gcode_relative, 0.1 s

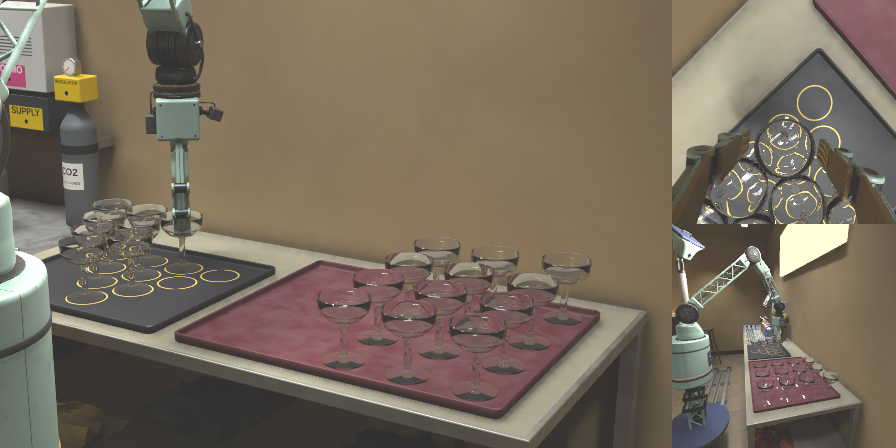R 759 106 891, 0 0 -100, -84 -55 0, 106. Base. Camera -1003 -1030 1459, 88 40 -27, 42 -91 1

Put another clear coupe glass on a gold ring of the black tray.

G91 G1 X0.2 Y-1.1 Z12.0
